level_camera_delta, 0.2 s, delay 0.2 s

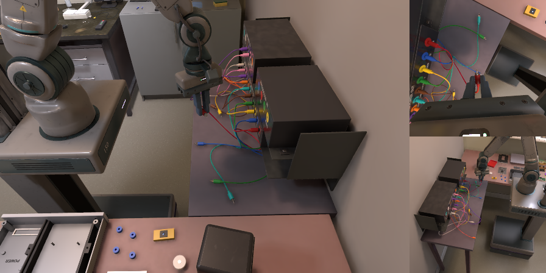R -25 437 550, 4 100 -4, -88 2 -48, 11. Base. Camera 1427, -3 70 71, 100 4 0

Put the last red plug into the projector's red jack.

R538472507496406494489 B500500500
